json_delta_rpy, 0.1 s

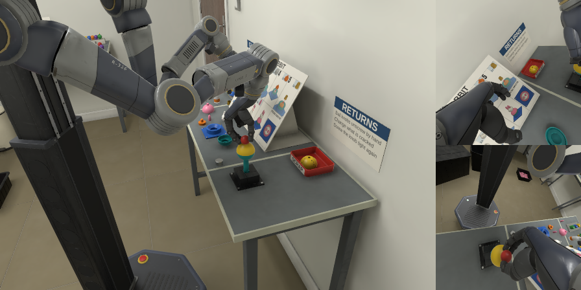R 416 140 155, 30 -9 -95, -91 29 -31, 20, tips 15 30 124, 24 64 125, 6 65 125, -9 40 60, -21 39 54. L 376 376 209, 0 0 -100, -100 -4 0, 74, tips 15 -2 124, 24 -91 125, 7 -91 125, -10 -40 66, -21 -39 59. Base. Camera 525 -624 613, -21 82 -53, 98 20 -7

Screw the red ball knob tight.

{"right": {"position": {"x": -0.1, "y": 0.3, "z": 0.5}, "rotation": {"roll": -0.1, "pitch": 0.0, "yaw": -12.2}, "grip": 0.05, "thumb": {"thumb_x": 0.0, "thumb_y": 1.1, "thumb_z": -0.6}, "little": {"little_x": -0.1, "little_y": 0.6, "little_z": -1.3}}}
